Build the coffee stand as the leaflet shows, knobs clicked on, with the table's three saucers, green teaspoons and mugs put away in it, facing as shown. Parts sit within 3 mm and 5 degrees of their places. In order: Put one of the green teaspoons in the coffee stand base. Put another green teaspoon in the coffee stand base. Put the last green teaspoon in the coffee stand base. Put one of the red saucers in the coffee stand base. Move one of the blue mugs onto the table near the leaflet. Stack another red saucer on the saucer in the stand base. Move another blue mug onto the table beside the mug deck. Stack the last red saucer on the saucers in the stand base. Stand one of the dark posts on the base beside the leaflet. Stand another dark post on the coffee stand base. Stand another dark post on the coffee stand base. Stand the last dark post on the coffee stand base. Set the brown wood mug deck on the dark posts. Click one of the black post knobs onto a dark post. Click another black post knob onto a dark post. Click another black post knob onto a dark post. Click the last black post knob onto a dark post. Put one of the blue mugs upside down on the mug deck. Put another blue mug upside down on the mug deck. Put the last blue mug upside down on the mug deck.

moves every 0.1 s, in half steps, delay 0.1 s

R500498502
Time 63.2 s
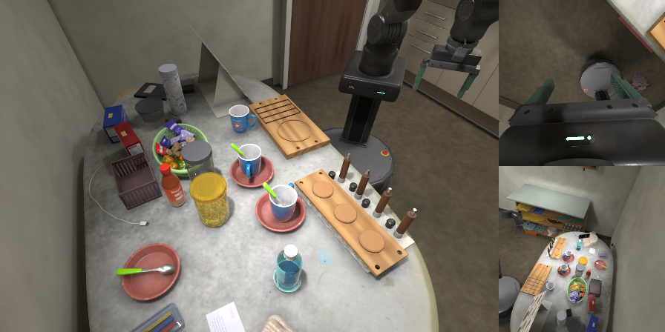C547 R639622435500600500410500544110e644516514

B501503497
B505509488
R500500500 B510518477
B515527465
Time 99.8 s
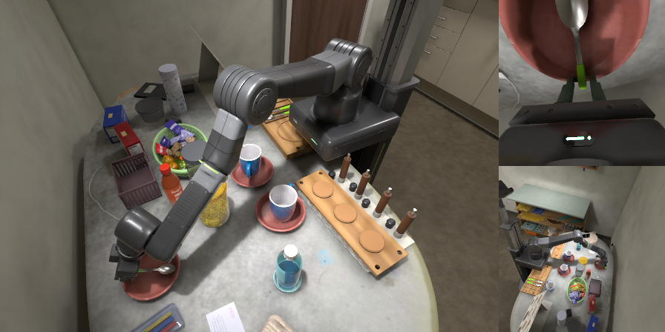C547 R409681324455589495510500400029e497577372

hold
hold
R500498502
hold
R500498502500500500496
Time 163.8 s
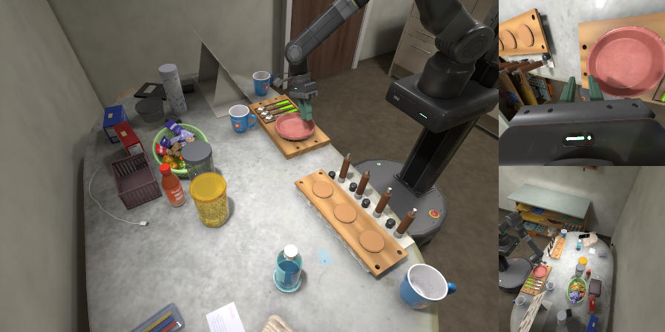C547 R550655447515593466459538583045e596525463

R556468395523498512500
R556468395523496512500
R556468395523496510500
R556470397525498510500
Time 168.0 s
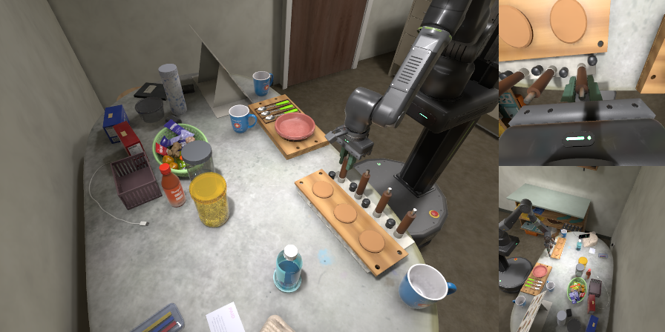C547 R572667403500600500452500588021e615528422

R498462504
R490446521500504500500
R477440542500508502500
R460446571500510502500
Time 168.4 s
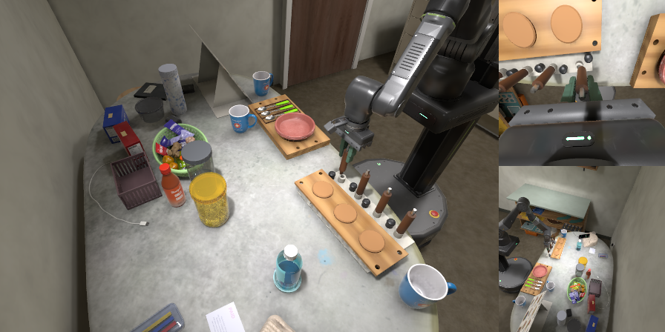C547 R569656407500600500454500589021e618522429

R445458595500514500500
R440468605500516498500
R438476607502516500500
R438484607502516502500
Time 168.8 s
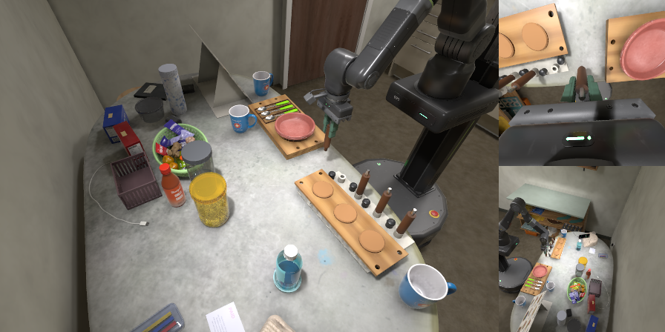C547 R556649429500600500465501594021e613518444

R438488607500516500500
R438492609500516500500
R436496609502516500500
R436498607502518502500
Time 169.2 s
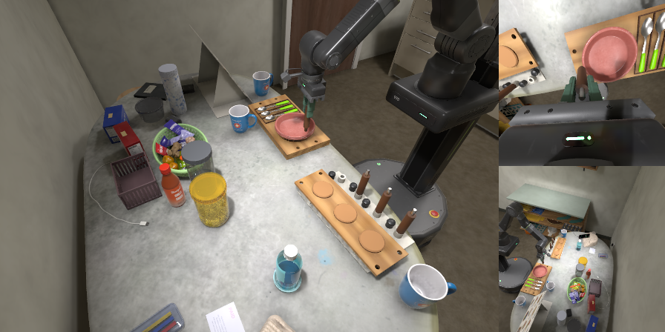C547 R542647453501600499477501597021e604520457

R436500607500518502500
R438500607500516500500
R438502607502516500500
R438506607502516502500
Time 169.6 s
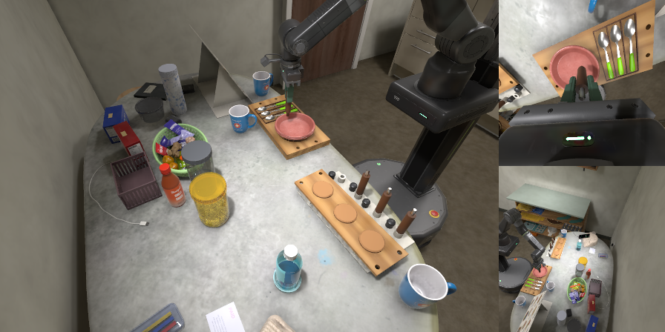C547 R528648478501600500490501599021e595526469

R438510607500516502500
R440514605500516500500
R440518603502516500500
R444526599502516502500
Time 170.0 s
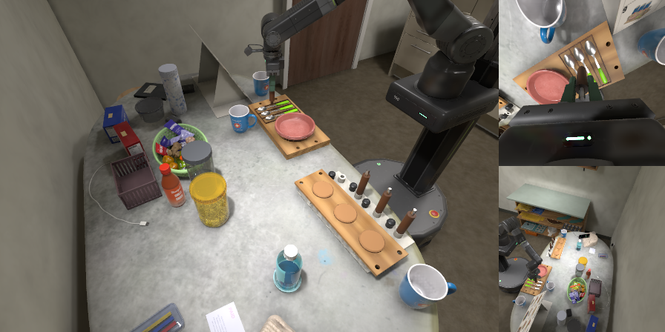C547 R514651501501600500502500600021e585537482

R451532588500514502500
R467536559500510502500
R482534529
R495518508
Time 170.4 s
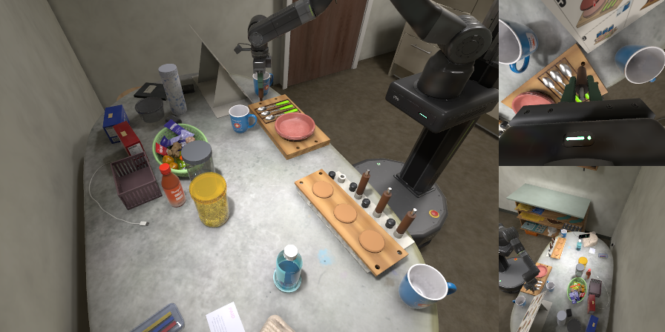C547 R506659515501600499510500600021e578548490

hold
hold
R502498500
hold
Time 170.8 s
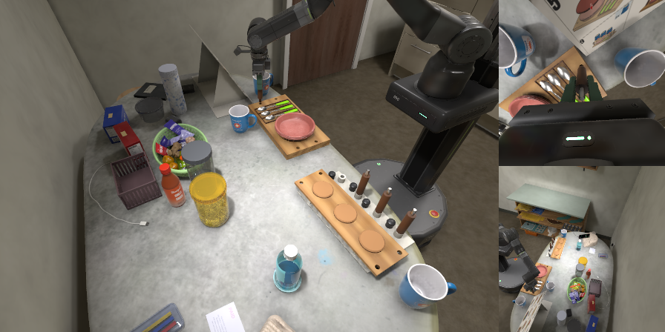C547 R505660516500600500510500600021e578549490

R502502498
R504508498
R504510498502502500500
R502508498
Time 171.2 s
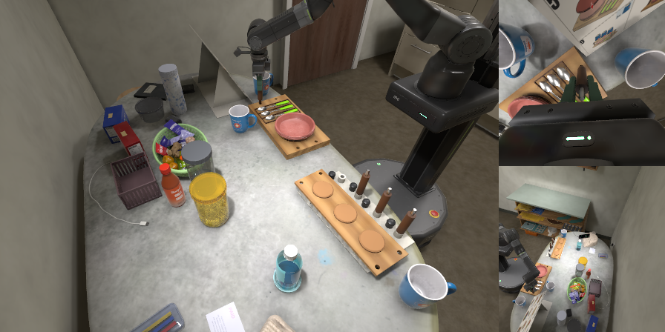C547 R506662516500600500510500599021e577550490

R502508498500500500500
R502508500
R502508500
R502508500
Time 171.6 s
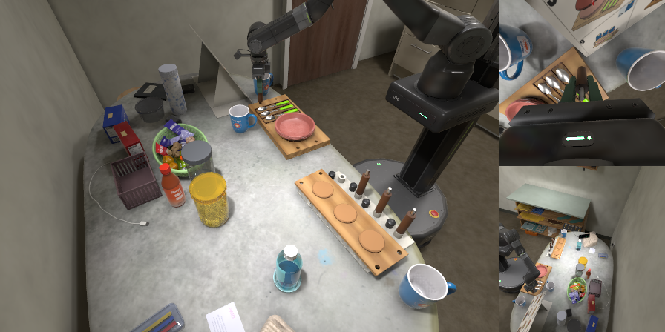C547 R506664515500600500510500599021e577551490

R502510500
R502510500
R502510500
R502508500
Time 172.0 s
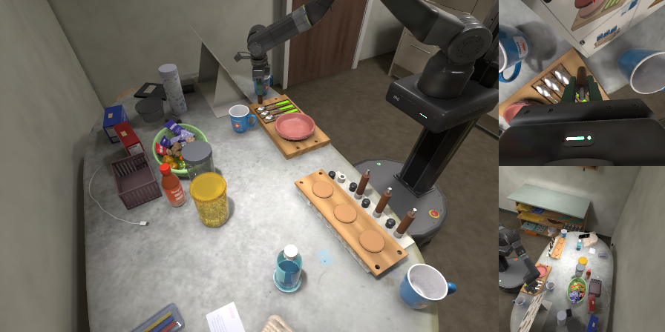C547 R505666515500600500510500599021e576553490

R502508500
R502510500
R502498500
hold
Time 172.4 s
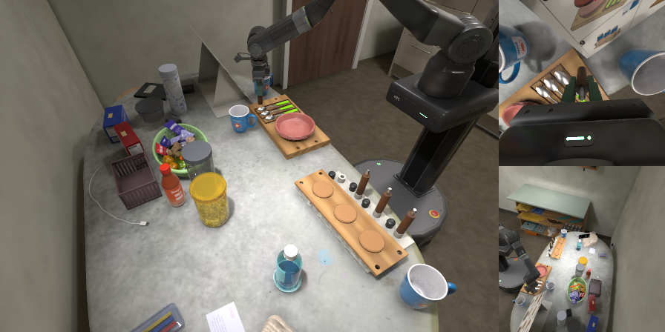C547 R505667515500600500510500599021e576553490

hold
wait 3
R502498500500500500515
hold
hold
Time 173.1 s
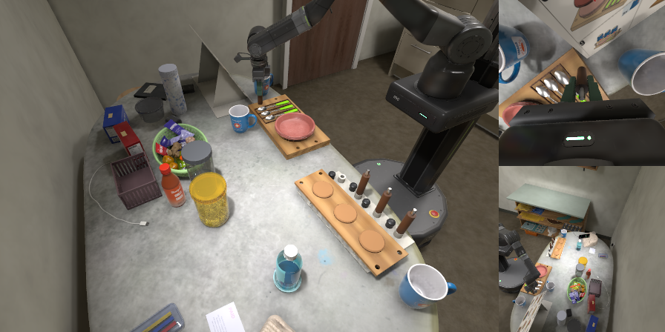C547 R505667516501600500510500599021e576553490

hold
hold
hold
R504494498
R502472500
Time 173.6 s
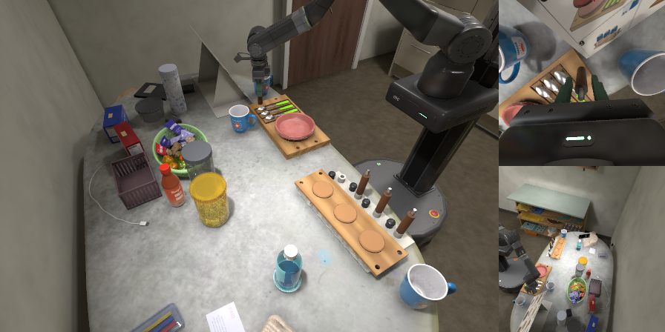C547 R505667516501600500510500599036e576553490

R504446498
R513422483500496500500
R525412460500490500500
R542434426500482500500
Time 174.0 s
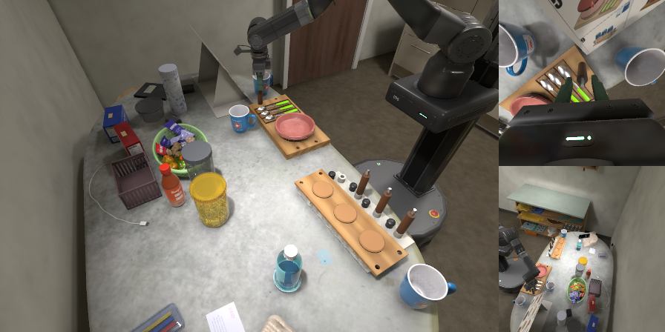C547 R507654513500600500508500600036e582542487

R560466401500476500500
R568486390500472500500
R567490388500472500510
R567492388500472500500
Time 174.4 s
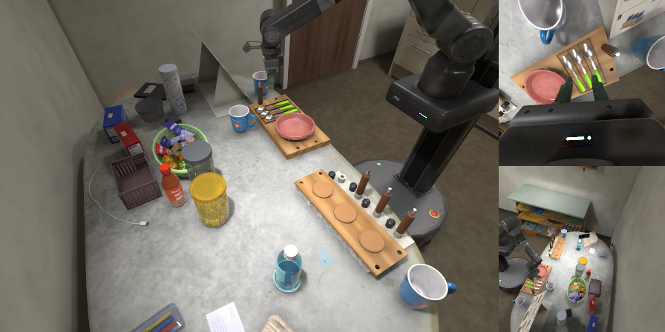C547 R520647491500600500489500599036e592529475

R567492388500472500500
R569494388500472498500
R569494388500472498500
R567492388498472500500
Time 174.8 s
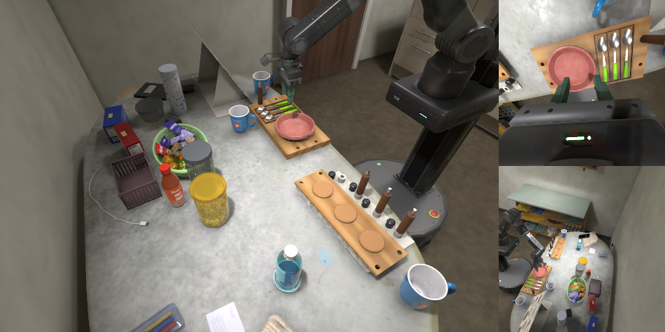C547 R534646466500600501468499595046e601521461

R567492388498472500500
R567494388500472500500
R567494388500474500500
R567494388498474498500
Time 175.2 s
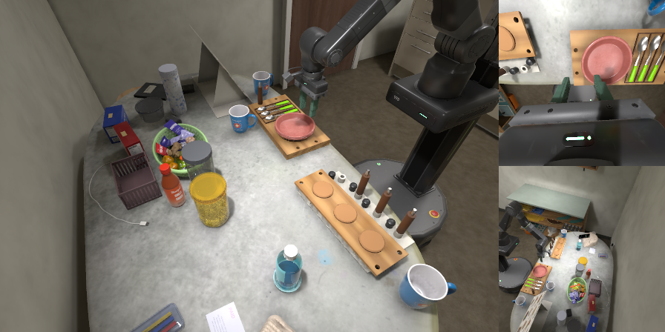C547 R549645441500600501448499586046e612517449

R568492390498472498500
R566492390498472500500
R565494388500472500500
R567494388500472500500
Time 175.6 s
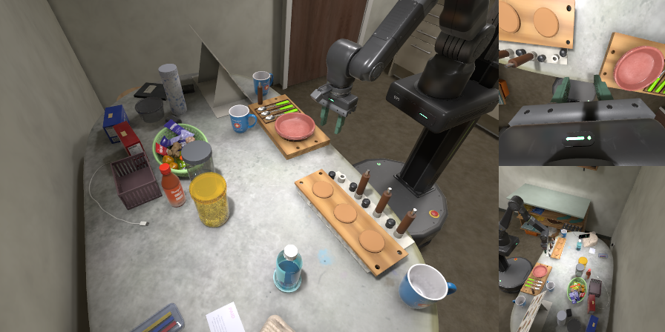C547 R564643416500600500431499573046e622515437

R566496390498472498500
R564500397498474498500
R557510405498476500500
R539522435498484500500
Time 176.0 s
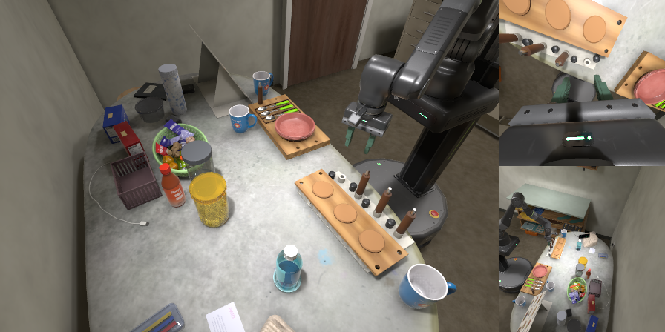C547 R578643392500600501418500557046e630517426

R520530468500492500500
R507520489
hold
hold
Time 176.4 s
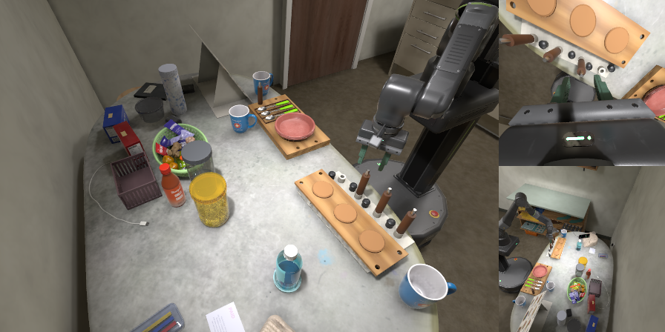C547 R582648385500600501415499552046e630519422

hold
R500516502
R500534502
R500546504
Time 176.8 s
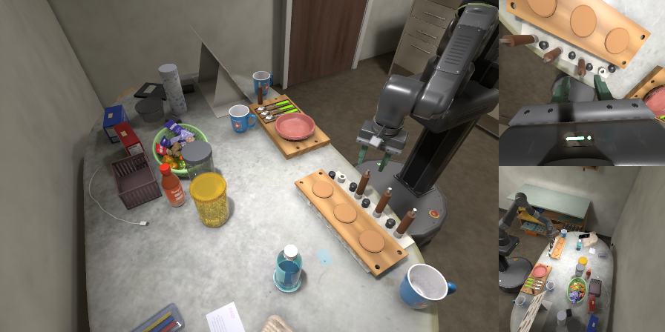C547 R582651385500600501415499552046e628521420

R500550504
R502550504
R502546502
R502536502
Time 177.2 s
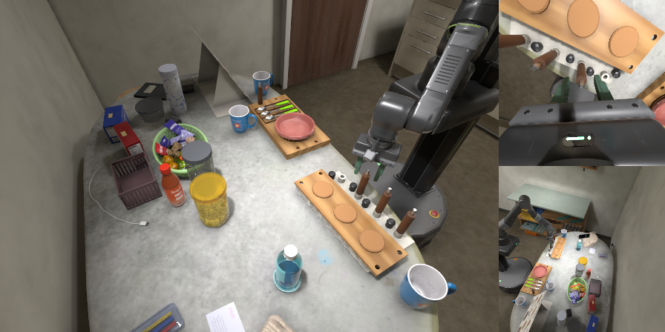C547 R582662385500600501415499552046e624528415

R500524502
R500510502
hold
hold
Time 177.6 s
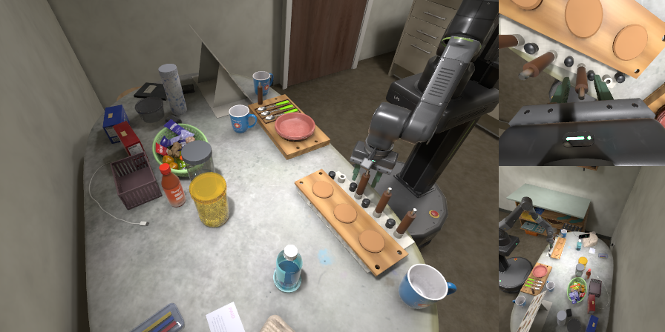C547 R582667385500600501415499552046e623530413

R500498502498500500460
R500500502498500500460
R502498504500500500460
R502498502
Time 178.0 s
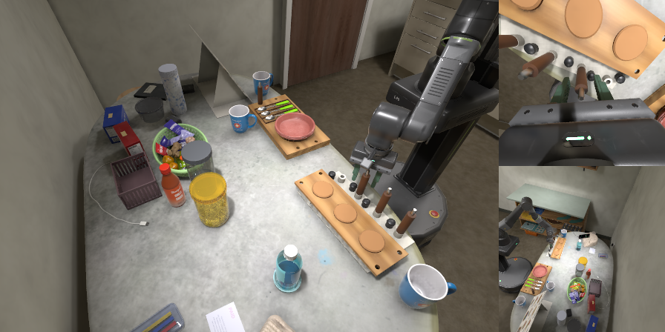C547 R582667385500600500415500552046e623530413

hold
R500500502500500500475
hold
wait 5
R500482502
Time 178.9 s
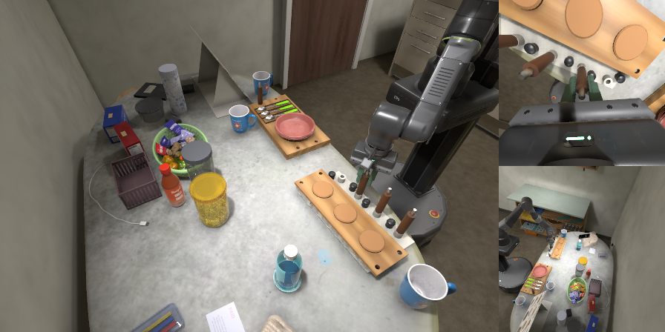C547 R582667385500600500415500552021e623530413

R500462504
R497440514500502500500
R490428529500506500500
R477432562500514500500
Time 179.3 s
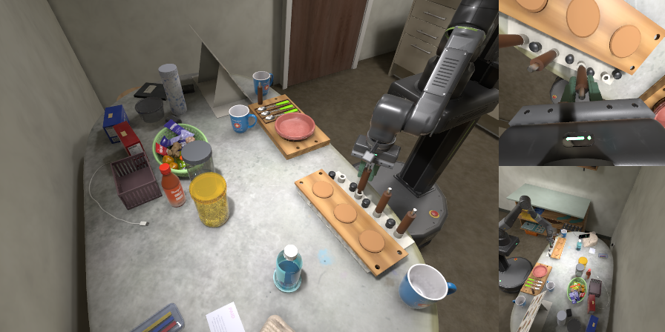C547 R581657387500600500415500553021e626522420

R463448591500520500500
R454468608500524500500
R453482612500526500500
R455492614500528500500
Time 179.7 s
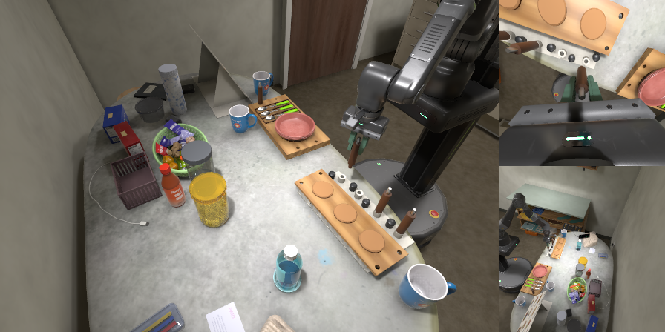C547 R573648407500600500425500566021e623516435

R455496614502528500500
R453496614502526500500
R453498614502526502500
R453500614500526502500
